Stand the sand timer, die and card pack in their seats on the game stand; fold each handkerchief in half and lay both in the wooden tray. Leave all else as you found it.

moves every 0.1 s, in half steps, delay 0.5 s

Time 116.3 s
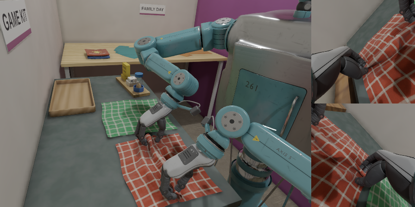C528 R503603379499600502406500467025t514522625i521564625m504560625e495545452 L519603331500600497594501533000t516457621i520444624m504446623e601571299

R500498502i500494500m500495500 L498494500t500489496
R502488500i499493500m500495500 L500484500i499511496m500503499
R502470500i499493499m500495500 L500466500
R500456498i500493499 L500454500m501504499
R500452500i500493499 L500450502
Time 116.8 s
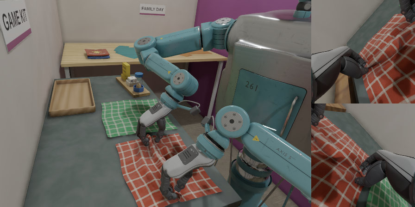C528 R502603379499600502406499467020t515522625i522560626m504553625e495545452 L519603331500600497594501533000t516457622i521444625m504447624e601571299

R500454498t500503500i500496499 L500454502
R500472500t500512498i499496498m500498499 L500472500t501488495i500512496m500504498
Rt500507500i500501500m500502500
R500500500t500507500i501505502m500505500
Rt500505500i501507502
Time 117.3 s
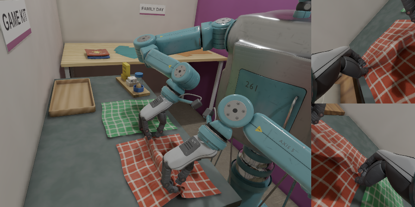C528 R503594379499600502406499467010t515523625i521550626m504546625e494541452 L519594331500600497594501533000t516457622i520444625m505448624e598568298

Rt500506500i501511502m500509500
Rt500498500i500515502m500512500
Rt500491500i500519501m500514500
Rt500485500i500519500m500516500
Rt500483500i500519499m500517500
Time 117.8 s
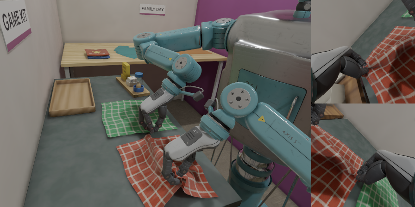C528 R503591379499600502406499467000t515533624i521547625m504550625e493540451 L519590331500600497594501533000t517457623i522445625m504448624e597566298

Rt500488500m500513500
hold
hold
hold
hold
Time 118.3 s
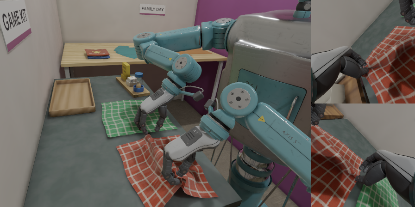C528 R503591379499600502406499467034t515522624i521571626m504571625e493540451 L519590331500600497594501533000t517457623i522445625m504448624e597566298

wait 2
R500502500
R500512498
R503526494
R503536494e503512492
R503540494e503512492
R500534498
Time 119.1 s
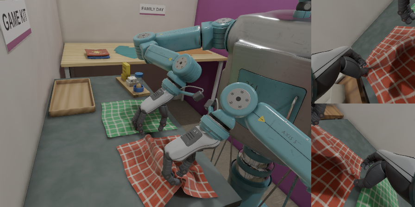C528 R503591379499600502406499467048t515515624i521578626m504578625e493540451 L519590331500600497594501533000t517457623i522445625m504448624e597566298

R500528498
R500520500
R500514500
R500510500
R500508500
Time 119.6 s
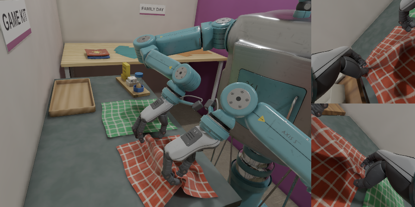C528 R503599378499600502406500467048t515515624i521578626m504578625e494543450 L519590331500600497594501533000t517457623i522445625m504448624e597566298

R500508500
hold
hold
hold
R502506500t501501500i501501500
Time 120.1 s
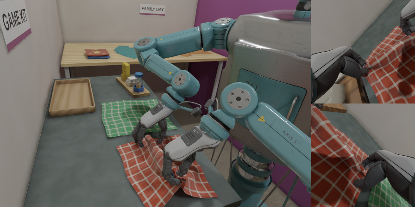C528 R503603377499600502406499467048t515515624i521578625m504578625e495545450 L519590331500600497594501533000t517457623i522445625m504448624e597566298

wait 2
R500504500t501503500i500498500m500498500
Rt501505500i500495500m500495500
R500506500
Ri500495500m500495500
Rt501500500i500495500m500496500
Ri500495500m500496500
R500504502i500494500m500496500
Ri500494499m500496500
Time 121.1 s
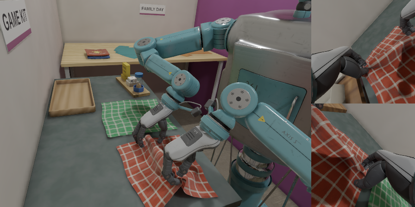C528 R503603377499600502406499467045t514515624i521576625m504574625e495545450 L519590331500600497594501533000t517457623i522445625m504448624e597566298

R502506502i500493499m500496500
Ri500493499m500496500
Ri500496500m500496500
R500506500i500496500m500496500
Ri500496500m500496500
Ri500495500m500495500
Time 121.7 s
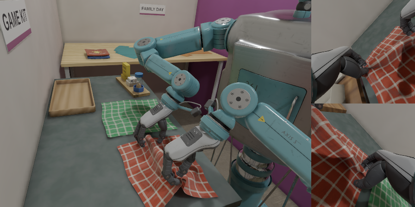C528 R503603377498600502406499467040t515515624i521572625m504567625e495545450 L519590331500600497594501533000t517457623i522445625m504448624e597566298

Ri500495500m500495500
Ri500499500m500495500
Rm500495500
Rm500495500
Rm500495500
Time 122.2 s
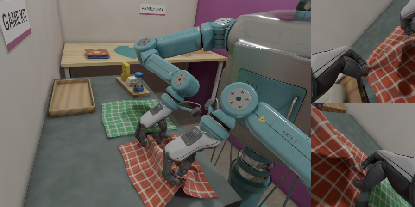C528 R503603377498600502406499467035t515514624i521567625m504561625e495545450 L519590331500600497594501533000t517457623i522445625m504448624e597566298

Rm500495500
Rm500495500
Rt500504500i500498500m500499500
Rt501511499i500494498m500499498
Rt501518497i499489497m500496497
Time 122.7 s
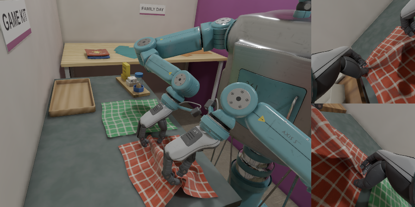C528 R503603377498600502406499467030t515515624i521567626m504553625e495545450 L519590331500600497594501533000t517457623i522445625m504448624e597566298

R504504502t501521496i499485496m500494497
hold
R498502500t501511497i500494498m501496499
Rt501506499i500496500m501496500
Rt500506499i500496500
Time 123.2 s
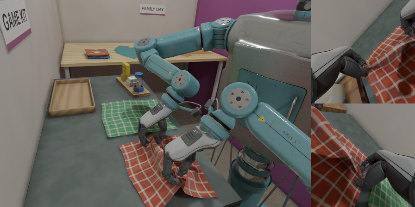C528 R503603377498600502406499467022t515519624i521565625m504549624e495545450 L519590331500600497594501533000t517457623i522445625m504448624e597566298

Rt500507498i500495499
R500494500t500509498i500494499m500496498
R502484500t500510497i500494498
R500468498 L500500502
R500454498t500511497i499493498
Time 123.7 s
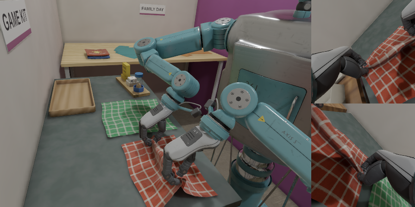C528 R503603378499600502406499467000t517536621i520551622m505544624e495545450 L519590331500600497594501533000t517457623i522445625m504448624e597566298

R500450500
R500452500i499493497
R500470500t500512496i500492496
R500488500
hold
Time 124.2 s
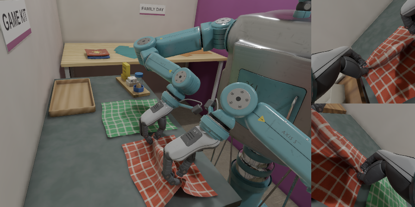C528 R503598377499600502406499467000t517536622i521550623m505544624e494543450 L519590332500600497594501533000t517457623i522445625m504448624e597566298

Ri499492497
hold
R500488500 L500488500
R500466500e494478495 L500464500
R496442496e493464493 L496440498
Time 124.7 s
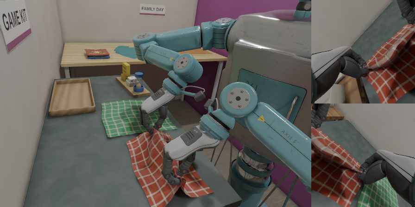C528 R503590377499600502406499467000t517537623i521550624m505544624e493540450 L519590332500600497594501533000t517457623i522445625m504448624e597566298

R489424489e491458489 L489422489
R477422475500498500500e494460483 L479420473500496500500
R460436459500492502500e494466485 L467434454500488502500
R446456447498486502500e498474486 L458454443499482506500
R437476438496484504500e498486486 L458476443499480506500
R433486434495482506500e498492484 L462486449499482506500
